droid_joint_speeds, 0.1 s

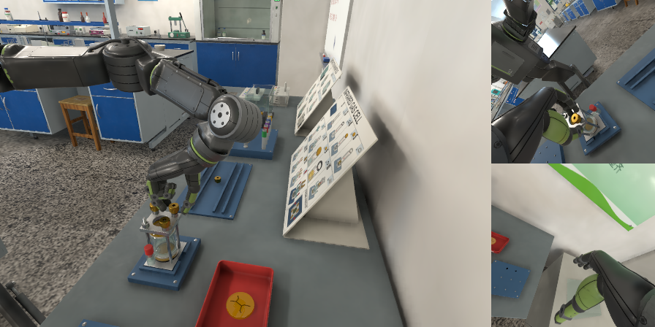R joints 117 37 -76 94 82 -98 56, 502 -148 423, 0 0 -100, 100 0 0, 96, tips 15 -12 123, 21 106 124, 4 106 125, -13 107 122, -28 104 102. L joints 93 35 -104 55 125 -115 -149, 476 282 134, -7 -12 -99, 98 16 -9, 26, tips 15 -26 124, 24 -67 125, 6 -67 125, -10 -40 63, -22 -39 56. Torso joints 449. Base. Camera 787 -55 467, -38 79 -48, 90 44 1

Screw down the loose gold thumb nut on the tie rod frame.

[0.00, 0.00, 0.00, 0.00, 0.00, 0.00, 0.00, 0.00, 0.000, 0.000, 0.000, 0.000, 0.000, 0.000, 0.000, 0.000, 0.000, 0.000, 0.000, 0.000, 0.000, 0.000, 0.000, -0.04, 0.36, 0.21, 0.22, 0.35, 0.38, 0.97, 0.73, 0.000, 0.000, 0.000, 0.000, 0.000, 0.000, 0.000, 0.000, 0.000, 0.000, -0.010, 0.012, 0.004, 0.002, 0.014, 0.000, 0.000, 0.000, 0.00]
